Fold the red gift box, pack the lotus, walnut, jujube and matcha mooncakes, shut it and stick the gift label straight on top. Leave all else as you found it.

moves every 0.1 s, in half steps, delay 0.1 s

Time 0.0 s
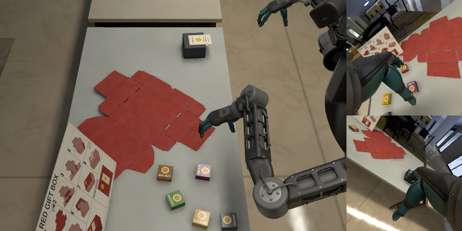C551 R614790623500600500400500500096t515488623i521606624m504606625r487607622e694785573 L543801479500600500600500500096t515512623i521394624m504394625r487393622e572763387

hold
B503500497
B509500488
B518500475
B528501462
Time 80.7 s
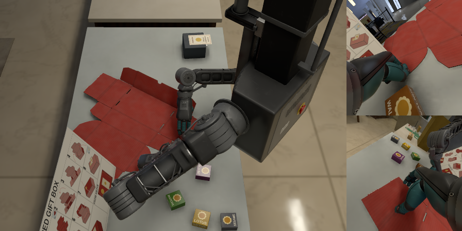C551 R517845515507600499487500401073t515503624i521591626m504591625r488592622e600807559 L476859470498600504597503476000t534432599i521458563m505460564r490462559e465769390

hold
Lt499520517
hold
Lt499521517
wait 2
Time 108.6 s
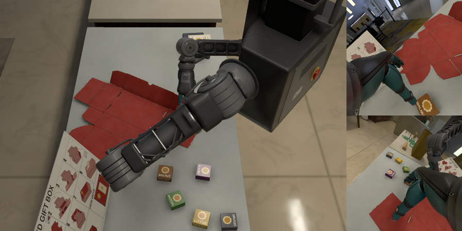C551 R517805515507600499487500401096t515488623i521601626m504607625r488607621e600767559 L477823468500600500597500476096t516513623i521394624m504394625r488393622e465730391

hold
hold
hold
hold
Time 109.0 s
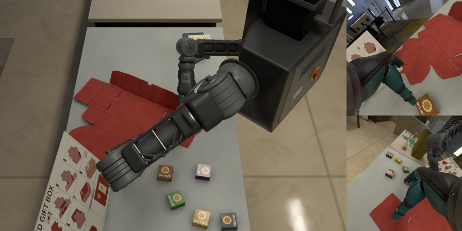C551 R517805515507600499487500401096t515488623i521601626m504607625r488607621e600767559 L477823468500600500597500476096t516513623i521394624m504394625r488393622e465730391

hold
hold
hold
hold
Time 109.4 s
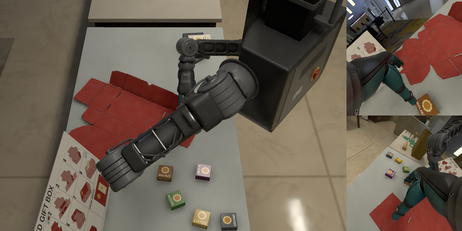C551 R517805515507600499487500401096t515488623i521601626m504607625r488607621e600767559 L477823468500600500597500476096t516513623i521394624m504394625r488393622e465730391

hold
hold
hold
hold
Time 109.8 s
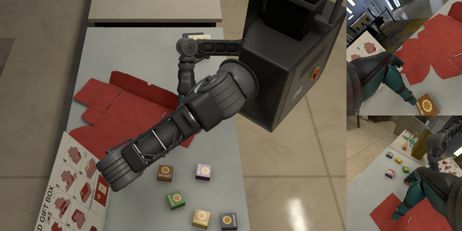C551 R517805515507600499487500401096t515488623i521601626m504607625r488607621e600767559 L477823468500600500597500476096t516513623i521394624m504394625r488393622e465730391

hold
hold
hold
hold
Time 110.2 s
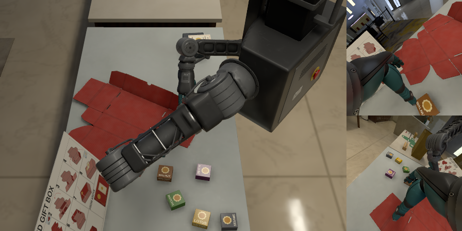C551 R517805515507600499487500401096t515488623i521601626m504607625r488607621e600767559 L477823468500600500597500476096t516513623i521394624m504394625r488393622e465730391

hold
hold
hold
hold
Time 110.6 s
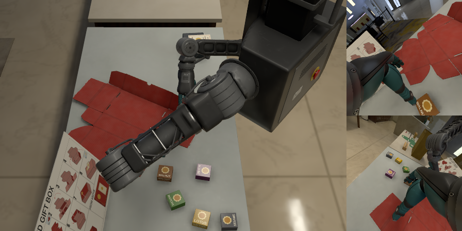C551 R517805515507600499487500401096t515488623i521601626m504607625r488607621e600767559 L477823468500600500597500476096t516513623i521394624m504394625r488393622e465730391

hold
hold
hold
hold
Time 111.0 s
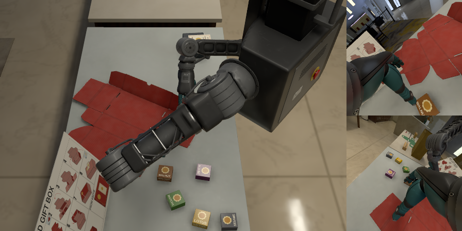C551 R517805515507600499487500401096t515488623i521601626m504607625r488607621e600767559 L477823468500600500597500476096t516513623i521394624m504394625r488393622e465730391

hold
hold
hold
hold
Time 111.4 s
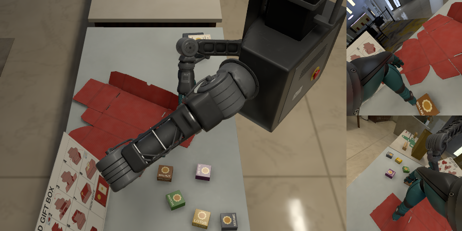C551 R517805515507600499487500401096t515488623i521601626m504607625r488607621e600767559 L477823468500600500597500476096t516513623i521394624m504394625r488393622e465730391

hold
hold
hold
hold
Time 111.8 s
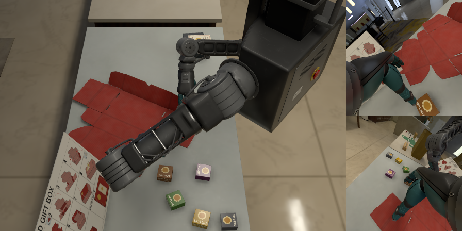C551 R517805515507600499487500401096t515488623i521601626m504607625r488607621e600767559 L477823468500600500597500476096t516513623i521394624m504394625r488393622e465730391

hold
hold
hold
hold
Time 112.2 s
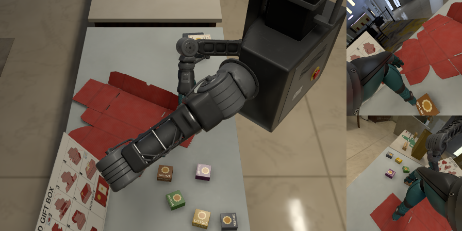C551 R517805515507600499487500401096t515488623i521601626m504607625r488607621e600767559 L477823468500600500597500476096t516513623i521394624m504394625r488393622e465730391

hold
hold
hold
hold
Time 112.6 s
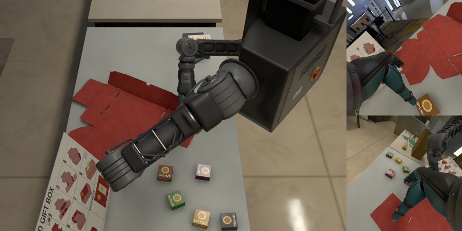C551 R517805515507600499487500401096t515488623i521601626m504607625r488607621e600767559 L477823468500600500597500476096t516513623i521394624m504394625r488393622e465730391

hold
hold
hold
hold
hold
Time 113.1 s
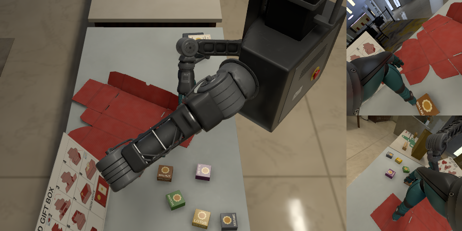C551 R517805515507600499487500401096t515488623i521601626m504607625r488607621e600767559 L477823468500600500597500476096t516513623i521394624m504394625r488393622e465730391

hold
hold
hold
hold
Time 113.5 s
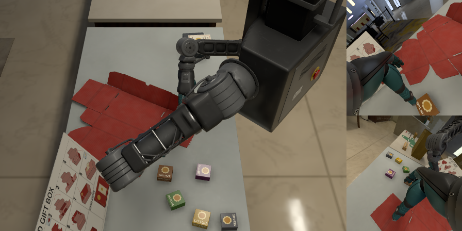C551 R517805515507600499487500401096t515488623i521601626m504607625r488607621e600767559 L477823468500600500597500476096t516513623i521394624m504394625r488393622e465730391

hold
hold
hold
hold
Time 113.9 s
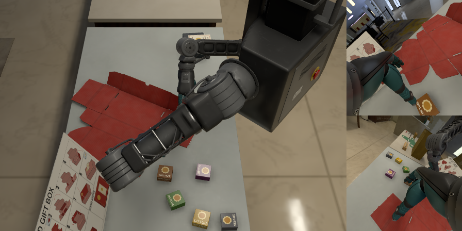C551 R517805515507600499487500401096t515488623i521601626m504607625r488607621e600767559 L477823468500600500597500476096t516513623i521394624m504394625r488393622e465730391

hold
hold
hold
hold
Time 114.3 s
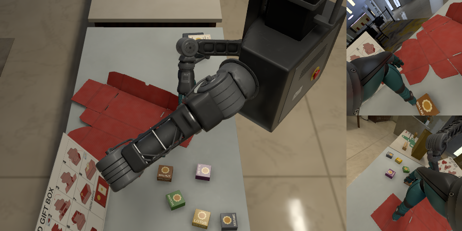C551 R517805515507600499487500401096t515488623i521601626m504607625r488607621e600767559 L477823468500600500597500476096t516513623i521394624m504394625r488393622e465730391

hold
hold
hold
hold
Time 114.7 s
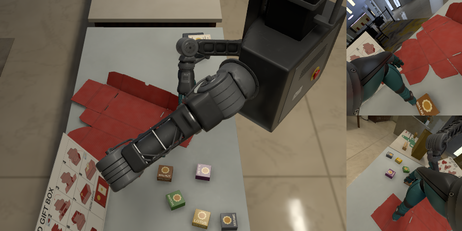C551 R517805515507600499487500401096t515488623i521601626m504607625r488607621e600767559 L477823468500600500597500476096t516513623i521394624m504394625r488393622e465730391

hold
hold
hold
hold
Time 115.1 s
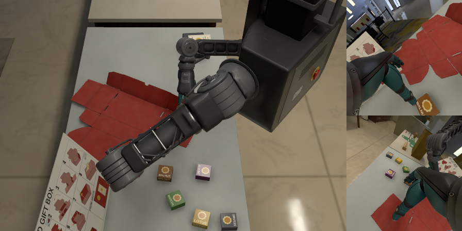C551 R517805515507600499487500401096t515488623i521601626m504607625r488607621e600767559 L477823468500600500597500476096t516513623i521394624m504394625r488393622e465730391

hold
hold
hold
hold
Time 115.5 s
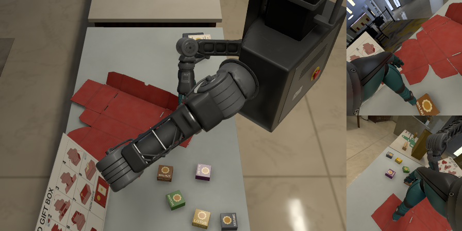C551 R517805515507600499487500401096t515488623i521601626m504607625r488607621e600767559 L477823468500600500597500476096t516513623i521394624m504394625r488393622e465730391

hold
hold
hold
hold
hold
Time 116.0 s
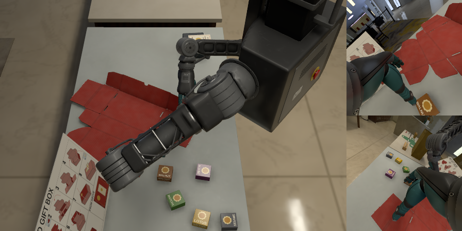C551 R517805515507600499487500401096t515488623i521601626m504607625r488607621e600767559 L477823468500600500597500476096t516513623i521394624m504394625r488393622e465730391

hold
hold
hold
hold
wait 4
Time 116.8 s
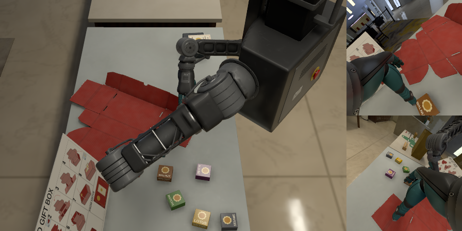C551 R517805515507600499487500401096t515488623i521601626m504607625r488607621e600767559 L477823468500600500597500476096t516513623i521394624m504394625r488393622e465730391

hold
hold
hold
hold
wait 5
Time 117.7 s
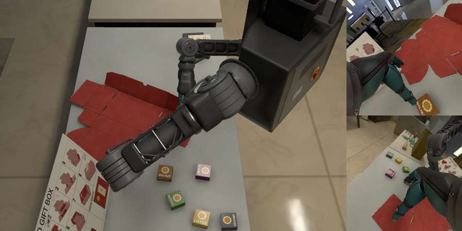C551 R517805515507600499487500401096t515488623i521601626m504607625r488607621e600767559 L477823468500600500597500476096t516513623i521394624m504394625r488393622e465730391

hold
R500504500 L500502500
R500514500e500512500 L500512500e500514500
R500528500e500530500 L500528500e500530500
R501542501e500542500 L500544500e500542500
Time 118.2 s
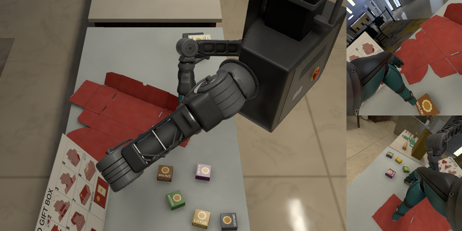C551 R517806515507600499487500401096t515488623i521601626m504607625r488607621e600768559 L477824468500600500597500476096t516513623i521394624m504394625r488393622e465731391

R500552500e501544499 L500552500e500548503
R500552500e501544499 L501550501e501548501
R501546499e500544500 L500546500e501546501
R500544500e500544500 L500546500e500544500
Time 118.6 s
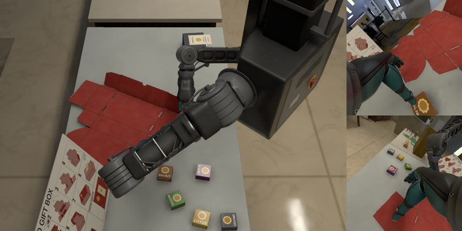C551 R517815516507600499487500401096t515488623i521601626m504607625r488607621e600777559 L477833469500600500597500476096t516513623i521394624m504394625r488393622e465741391

R500544500e500542500 L500544500e500542500
R500538500e500540500 L500538500e500540500
R500538500e500540500 L500538500e500538500
R500538500e500540500 L500538500e500540500
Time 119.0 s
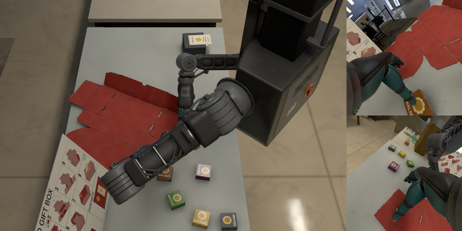C551 R518826515507600499487500401096t515488623i521601626m504607625r488607621e600786559 L477843469500600500597500476096t516513623i521394624m504394625r488393622e465750391

R500530500e499540501 L500532500e498536496
R500516500e497528503 Le498522496
Lt501496502
Lt501494502
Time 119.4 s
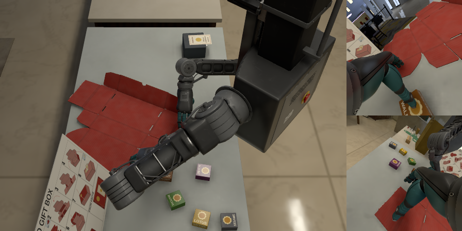C551 R517832515507600499487500401096t515488623i521601626m504607625r488607621e600794559 L476848469502600500597498476096t514517621i521394624m504394625r488393622e465756390

Lt501493502
hold
Lt502493503
Lt502492503
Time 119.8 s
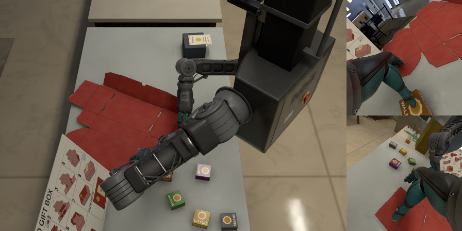C551 R517832516507600499487500401096t515488623i521601626m504607625r488607621e600794559 L477848469502600500597498476096t514515621i521394624m504394625r488393622e465756390

Lt502492503
R501500501t500505501i500499500m500496500r500496500 Lt502491503
R485498519499504501500t500513501i500491500m500488500r500487500
R462496544496508502500t500514501m500488500r500487500 Lt502491503
R443496564493512504500t500511501i500493499m500488500r500488500 Lt503493502
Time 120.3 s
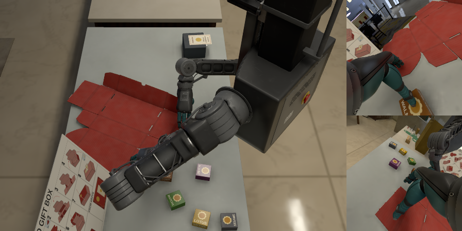C551 R516832517507600499486500401092t515492624i521597627m504601625r488601621e599794559 L477848469502600500597498476096t515514622i521394624m504394625r488393622e465756390

R433496575492514506500i500493499m500488500r500488500 Lt504494502
R427496582492514506500i500490499m500488500r500489500 Lt502494502
R422494586492514506500t500501498i500491500m500495500r500495500 Lt503493502
R421494588492516506500t500507499i500495500m500495500r500497500 Lt505493502
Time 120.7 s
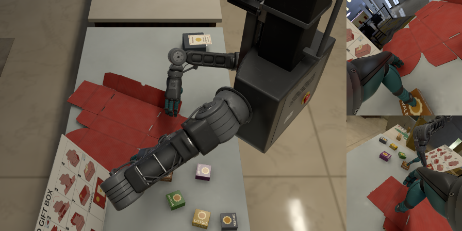C551 R502831532503600493477494403066t515504625i521585625m504585625r488584621e591790562 L477848469503600500597498476096t515515622i521394624m504394625r488393622e465756390

R421494588493516507500t500509499 Lt503491502
R424496585493516507500t500505500i500495500m500496500 Lt503491503
R428496580495516506500i500499500m500499500
R435496570495514506500t500501500i500501500
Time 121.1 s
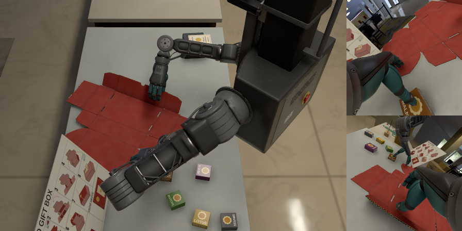C551 R486830548498599487468488406054t515511624i521580625m504581625r488581621e577783564 L477848469503600500597497476096t515514622i521394624m504394625r488393622e465755390

R443496561496512507500 Lt503490503
R466500539
R488500516 Lt503489503
hold
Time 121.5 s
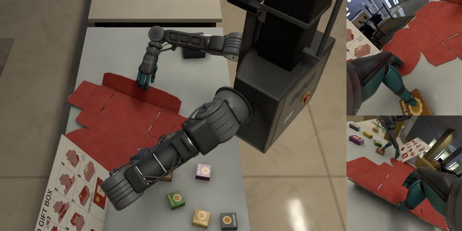C551 R472829563493598484460482410052t515513624i521580625m504580625r488581621e564773564 L477848469503600500597497476096t515515622i521394624m504394625r488393622e465756390

Lt503488503
hold
Lt503488503
R503502500
R504502501 Lt503487503
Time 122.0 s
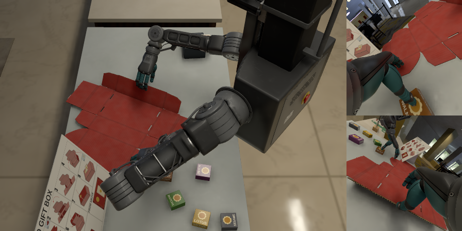C551 R472829563493599484460483410052t515513624i521580625m504580625r488581621e564773564 L477848469503600500597497476096t515514622i521394624m504394625r488393622e465755390

Lt503486504
hold
hold
L500514497t503488503
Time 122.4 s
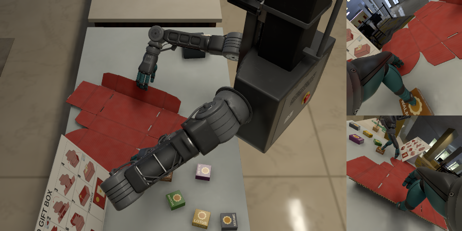C551 R473830563493599485460483410052t515513624i521580625m504580625r488581621e565773564 L477848469503600500597497476096t515513623i521394624m504394625r488393622e465755390

hold
Lt503489502
hold
Lt503490502
hold
Lt502493501
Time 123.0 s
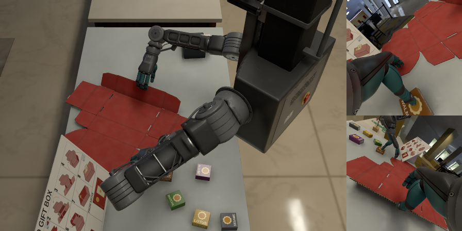C551 R473830563493599484460483410052t515513624i521580625m504580625r488581621e565773564 L478848469504600500597496476096t515512623i521394624m504394625r488393622e465755390

Lt502495501
Lt502496500
hold
hold
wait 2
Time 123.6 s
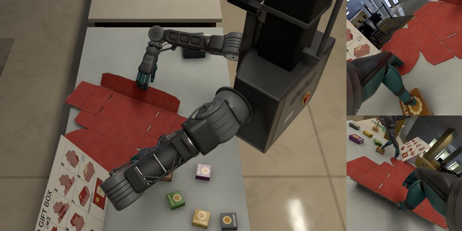C551 R473830563493599484460483410052t515513624i521580625m504580625r488581621e565773564 L477848469504600500597496476096t515514621i521394624m504394625r488393622e465755390

hold
hold
hold
hold
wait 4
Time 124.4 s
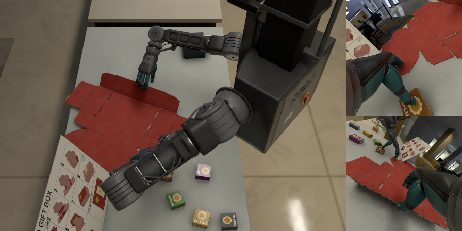C551 R473830563493599484460483410052t515513624i521580625m504580625r488581621e565773564 L477848469504600500597496476096t515514621i521394624m504394625r488393622e465755390

hold
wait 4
Lt503494501
hold
hold
